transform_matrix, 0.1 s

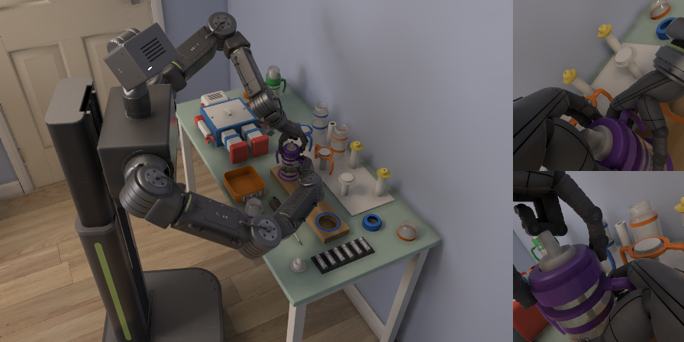R 483 179 72, -59 68 -42, 76 65 0, 50, tips 13 6 104, 18 68 105, 3 70 105, -11 69 102, -23 65 92. L 483 178 134, -2 0 -100, -100 -4 2, 53, tips 15 -4 104, 19 -70 105, 5 -69 105, -8 -36 47, -19 -35 43. Base. Camera 241 -1026 1147, 8 74 -67, 99 -10 0
right matrix: -0.279 0.756 -0.592 0.483 0.320 0.655 0.685 0.179 0.906 0.001 -0.424 0.072; gripper: 0.050; thumb: 0.013 0.006 0.104; index: 0.018 0.068 0.105; middle: 0.003 0.070 0.105; ring: -0.011 0.069 0.102; little: -0.023 0.065 0.092
left matrix: 0.043 -0.999 -0.016 0.483 -0.999 -0.043 -0.002 0.178 0.001 0.016 -1.000 0.134; gripper: 0.053; thumb: 0.015 -0.004 0.104; index: 0.019 -0.070 0.105; middle: 0.005 -0.069 0.105; ring: -0.008 -0.036 0.047; little: -0.019 -0.035 0.043
base: 0.000 0.000 0.000

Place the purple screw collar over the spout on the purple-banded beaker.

right matrix: -0.276 0.755 -0.594 0.483 0.321 0.655 0.684 0.179 0.906 -0.002 -0.423 0.072; gripper: 0.036; thumb: 0.014 0.034 0.100; index: 0.018 0.054 0.104; middle: 0.003 0.058 0.103; ring: -0.010 0.064 0.102; little: -0.023 0.064 0.092
left matrix: -0.524 -0.852 -0.006 0.483 -0.852 0.524 0.003 0.180 0.001 0.007 -1.000 0.132; gripper: 0.038; thumb: 0.015 -0.019 0.104; index: 0.019 -0.061 0.105; middle: 0.005 -0.062 0.104; little: -0.018 -0.036 0.043
